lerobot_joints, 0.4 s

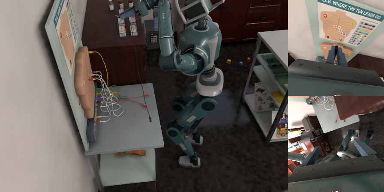R joints -26 131 53 120 -23 60 -142, 324 -88 1177, -5 60 -80, 17 -79 -59, 110. L joints 153 56 -82 97 76 -108 -133, 384 358 1473, 86 30 -41, 34 -94 1, 10. Torso joints 382. Base. Camera -22 1460 2028, 21 -71 -68, -97 -24 -4
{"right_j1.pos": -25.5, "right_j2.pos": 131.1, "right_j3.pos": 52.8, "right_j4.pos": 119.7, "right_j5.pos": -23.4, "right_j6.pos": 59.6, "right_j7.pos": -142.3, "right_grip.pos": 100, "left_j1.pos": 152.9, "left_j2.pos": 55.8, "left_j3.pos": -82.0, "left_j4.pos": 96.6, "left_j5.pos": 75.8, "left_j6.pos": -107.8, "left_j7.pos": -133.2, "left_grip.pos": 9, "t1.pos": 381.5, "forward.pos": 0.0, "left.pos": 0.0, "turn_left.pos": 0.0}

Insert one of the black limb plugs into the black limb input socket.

{"right_j1.pos": -25.4, "right_j2.pos": 131.1, "right_j3.pos": 52.9, "right_j4.pos": 119.6, "right_j5.pos": -23.2, "right_j6.pos": 59.8, "right_j7.pos": -142.2, "right_grip.pos": 100, "left_j1.pos": 147.6, "left_j2.pos": 64.6, "left_j3.pos": -86.7, "left_j4.pos": 101.2, "left_j5.pos": 86.3, "left_j6.pos": -111.0, "left_j7.pos": -131.6, "left_grip.pos": 0, "t1.pos": 379.9, "forward.pos": 0.0, "left.pos": 0.0, "turn_left.pos": 0.0}
